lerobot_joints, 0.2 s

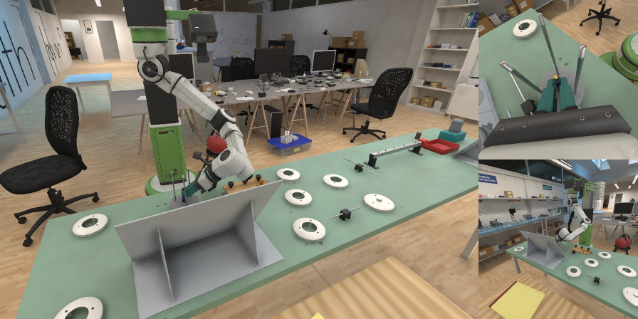R joints -74 52 92 75 -102 -95 -72, 712 65 84, -27 -73 -63, -94 35 0, 13. Torso joints 508. Base. Camera 1509 46 616, -86 24 -45, 27 96 0
{"j1.pos": -73.8, "j2.pos": 52.1, "j3.pos": 91.9, "j4.pos": 74.9, "j5.pos": -102.2, "j6.pos": -94.8, "j7.pos": -72.0, "grip.pos": 13, "t1.pos": 508.0, "forward.pos": 0.0, "left.pos": 0.0, "turn_left.pos": 0.0}

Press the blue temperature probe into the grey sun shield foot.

{"j1.pos": -74.1, "j2.pos": 52.5, "j3.pos": 91.9, "j4.pos": 76.3, "j5.pos": -101.4, "j6.pos": -94.5, "j7.pos": -73.2, "grip.pos": 0, "t1.pos": 507.4, "forward.pos": 0.0, "left.pos": 0.0, "turn_left.pos": 0.0}
